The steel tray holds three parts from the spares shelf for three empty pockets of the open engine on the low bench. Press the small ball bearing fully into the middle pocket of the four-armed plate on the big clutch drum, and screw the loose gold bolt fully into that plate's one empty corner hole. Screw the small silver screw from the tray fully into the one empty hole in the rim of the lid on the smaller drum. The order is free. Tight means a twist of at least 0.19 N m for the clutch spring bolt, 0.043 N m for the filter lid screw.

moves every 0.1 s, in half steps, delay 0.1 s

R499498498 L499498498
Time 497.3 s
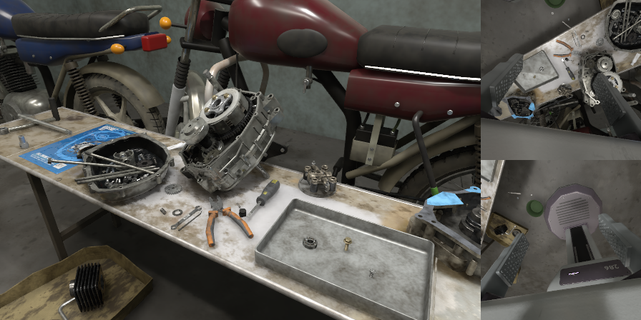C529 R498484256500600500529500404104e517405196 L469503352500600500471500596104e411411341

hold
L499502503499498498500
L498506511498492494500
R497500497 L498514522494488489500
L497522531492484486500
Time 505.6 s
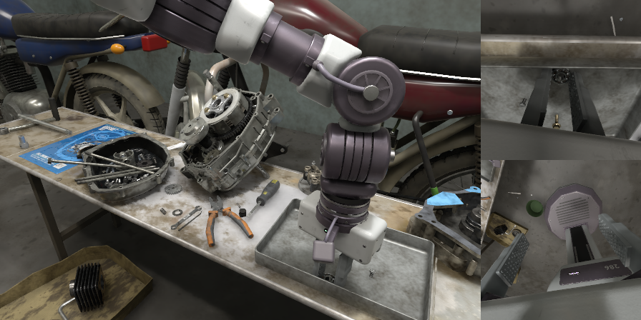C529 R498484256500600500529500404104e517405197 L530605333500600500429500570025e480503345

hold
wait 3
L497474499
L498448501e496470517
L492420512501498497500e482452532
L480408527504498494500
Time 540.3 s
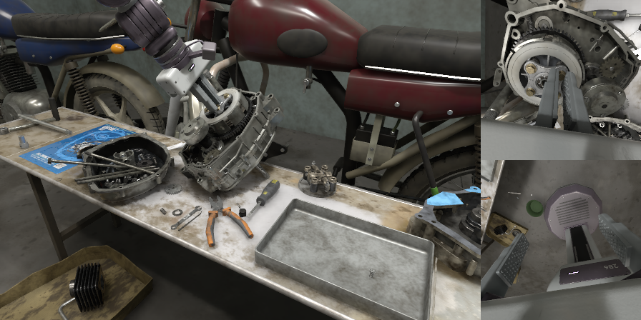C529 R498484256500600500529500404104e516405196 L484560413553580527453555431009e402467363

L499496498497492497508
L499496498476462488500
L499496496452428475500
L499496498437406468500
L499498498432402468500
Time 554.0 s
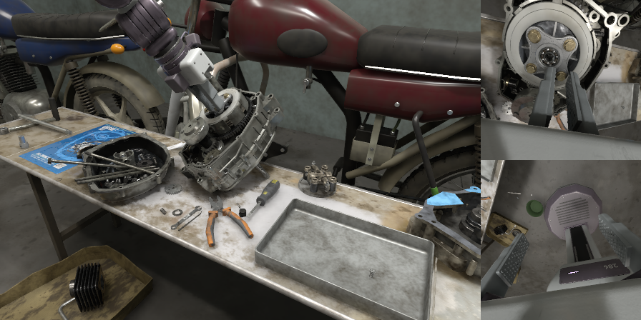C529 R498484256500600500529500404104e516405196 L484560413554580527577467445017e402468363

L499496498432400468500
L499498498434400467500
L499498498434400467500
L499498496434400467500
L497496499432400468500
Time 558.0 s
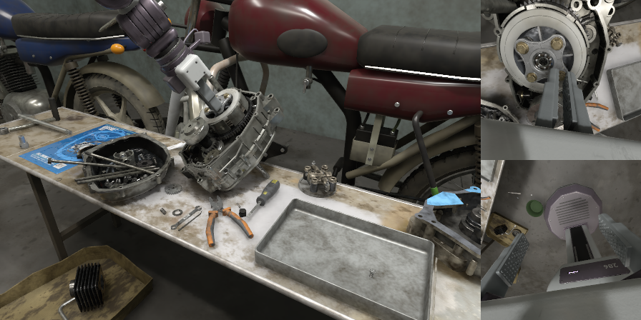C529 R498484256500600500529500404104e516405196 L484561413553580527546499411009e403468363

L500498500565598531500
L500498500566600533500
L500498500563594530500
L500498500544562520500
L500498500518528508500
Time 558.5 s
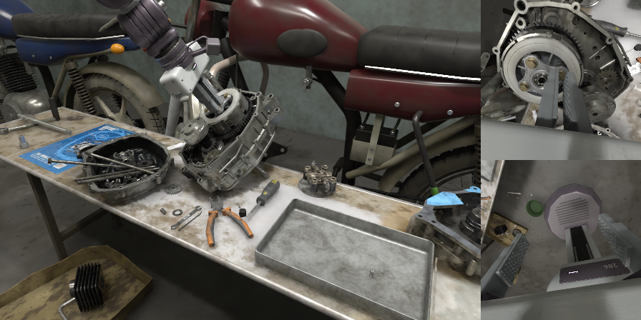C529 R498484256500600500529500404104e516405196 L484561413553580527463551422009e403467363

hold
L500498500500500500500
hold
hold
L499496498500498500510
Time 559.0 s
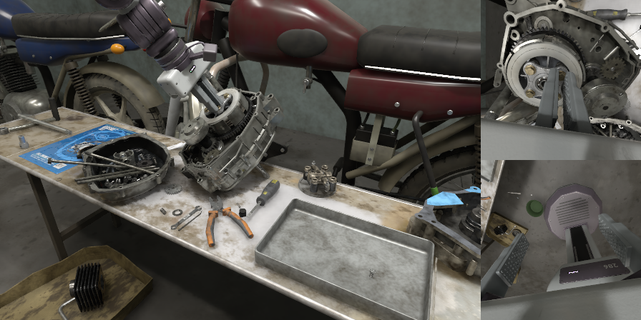C529 R498484256500600500529500404104e516405196 L484561413553580527452555432009e403467363

L497496499497492497508
L497496499476462488500
L499496496450428476500
L501496497437406468500
L499498498434402467500
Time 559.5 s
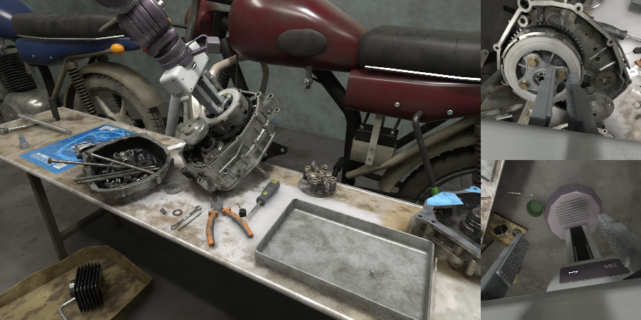C529 R498484256500600500529500404104e516405196 L484560413553580527482542411017e403467363

L499498498434400467500
L499498498432400468500
L499496498434402467500
L499498498434402467500
L497498497434400467500
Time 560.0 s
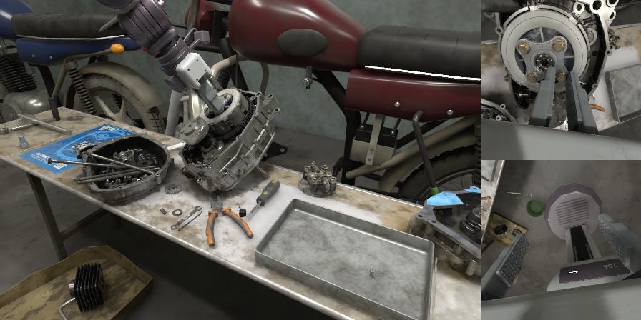C529 R498484256500600500529500404104e516405196 L484560414553580527562484423017e403467363

L499498498434400467500
L499496498434402467500e496510501
L499498498432402468500
L501496497434402467500
L499500496434402467500
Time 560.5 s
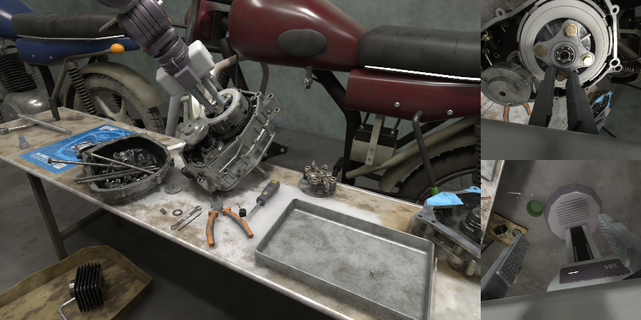C529 R498484256500600500529500404104e516405196 L484560414554580527580442512017e402469363

L499496498434400467500
L497496499432400468500
L499496498432400468500
L499498498434400467500
L499498498434402467500
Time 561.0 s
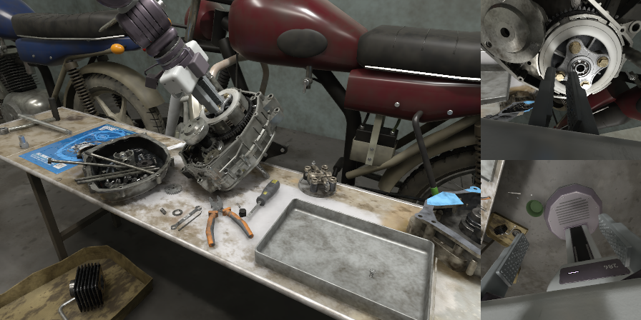C529 R498484256500600500529500404104e516405196 L484560413554580527518458589017e402469363

L499498498434402467500
L499498498434402467500
L499498498434400467500
L499498496434402467500
L499496498435404469500
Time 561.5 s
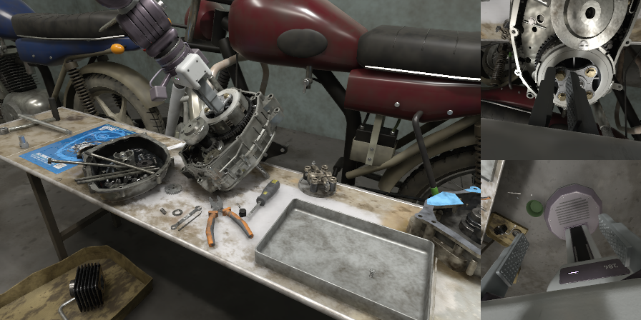C529 R498484256500600500529500404104e516405196 L484560413553580528438515577017e402469363

L497496499444418472500
L497498499458438479483
L499500498476464488500
L502498499492490497500
L499498498513518506500
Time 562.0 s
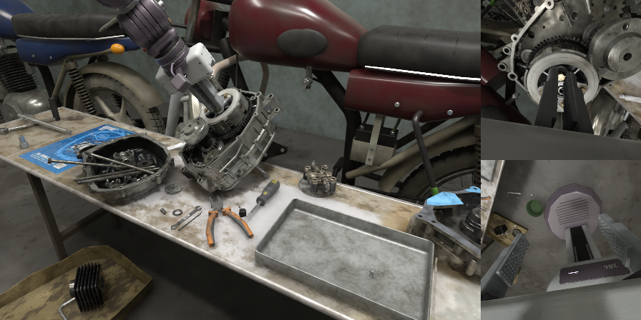C529 R498484256500600500529500404104e516405196 L484560413554580527416548524010e402470363

L499498498528540513500
L499498498545564522500
L499498498555580526500
L499498498560590529500
L497498499561590531500e501506502
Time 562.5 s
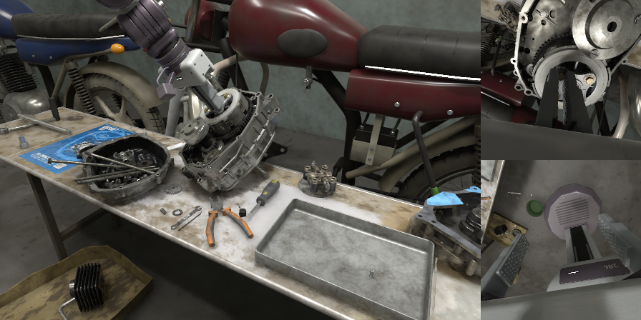C529 R498484256500600500529500404104e516405196 L484560413554580527433521571009e402469363

L497498499561590531500
L497498499563592530500
L498498501563592530500
L498498501563590530500
L498498501563590530500
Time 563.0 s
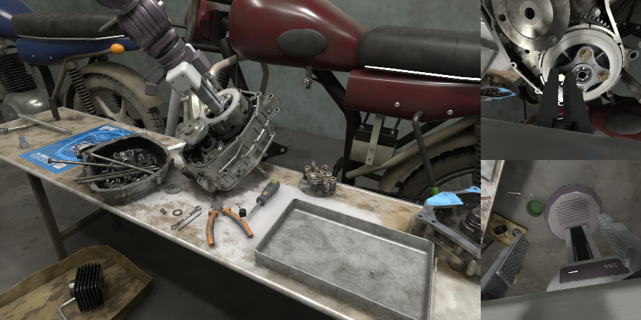C529 R498484256500600500529500404104e516405196 L484561413554580527504466594009e402469363

L498498501563590530500
L498498501563592530500
L498498501563592530500
L498498501563590530500
L498498501563592530500
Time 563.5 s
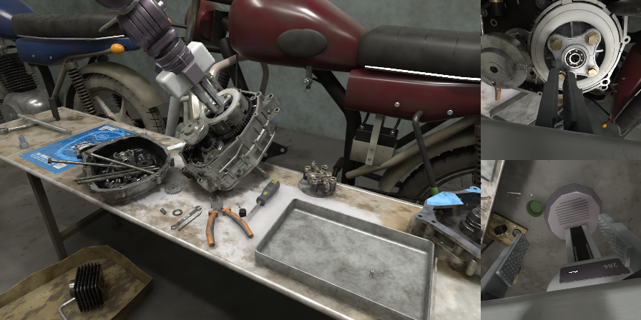C529 R498484256500600500529500404104e516405196 L484561413554580527571440536009e402469363

L498498501563592530500
L498498501563592530500
L498498501563592530500
L498498501563590530500e501506502
L498498501563590530500
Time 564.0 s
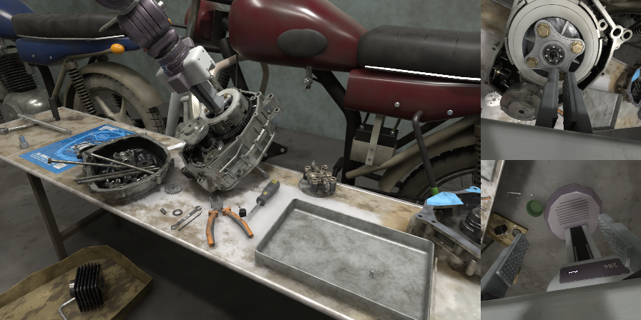C529 R498484256500600500529500404104e516405196 L484561413554580527577466446009e403468363

L500498500563590530500
L500498500561592531500
L500498500563592530500
L500498500563592530500
L500498500563590530500
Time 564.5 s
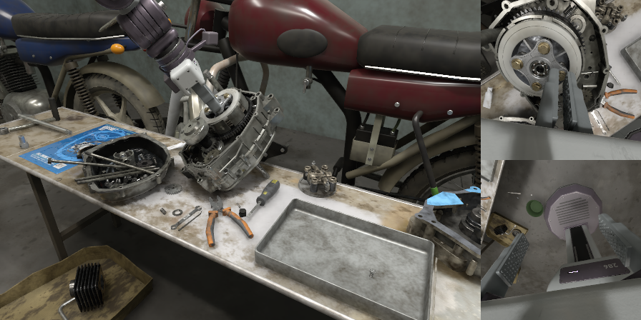C529 R498484256500600500529500404104e516405196 L484561413553580527517522404009e403468363

L500498500561592531500
L500498500557586528500
L500498500539558517500
L500498500518524508500
hold
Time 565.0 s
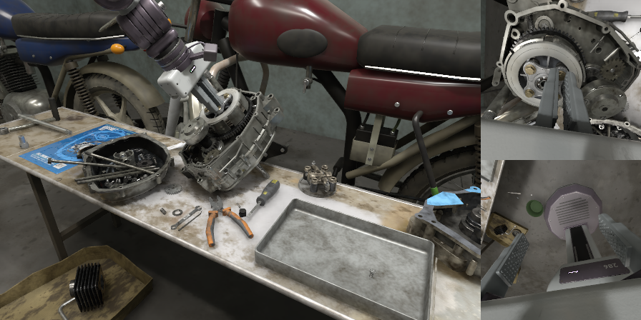C529 R498484256500600500529500404104e516405196 L484561413554580527453555431009e403467363

hold
L499496498500500500510
L497496499495494498508
L499496498474462486500
L499498498452426475500
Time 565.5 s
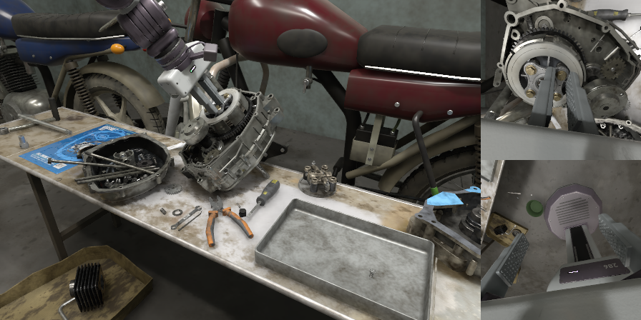C529 R498484256500600500529500404104e516405196 L484561414553580527454554429017e403467363

L499496496437404468500
L499498496434402467500
L499498498434402467500
L499498498434402467500
L499496498434402467500
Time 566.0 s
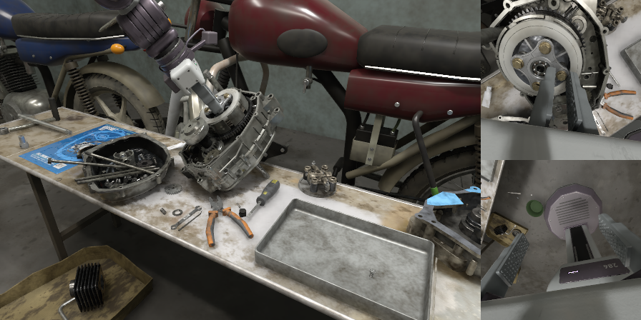C529 R498484256500600500529500404104e516405196 L484561413554580527534509406017e403467363

L499496498432402468500
L499498498434402467500
L499498498434402467500
L499498496434402467500
L499496498432400468500
